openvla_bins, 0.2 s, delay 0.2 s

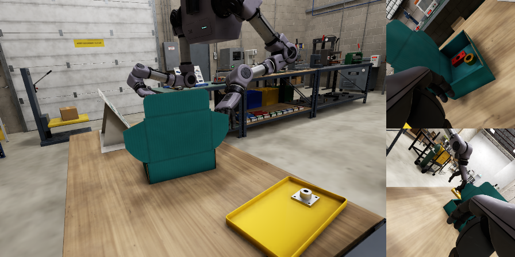R -208 -89 1118, 16 99 0, 70 -12 -70, 65, tips 15 7 125, 24 87 126, 5 87 126, -14 87 121, -37 88 109. L 131 0 840, 16 97 16, 81 -22 54, 56, tips 15 -11 124, 24 -82 125, 5 -82 125, -14 -82 121, -36 -83 109. Base. Camera 378, -7 -95 -30

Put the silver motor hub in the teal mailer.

128 128 128 128 128 128 172 128 128 128 128 128 128 128 128 128 128 128 128 128 128 128 147 139 113 127 112 123 149 128 128 128 128 128 128 128 128 128 128 128 128 128 128 128 128 128 128
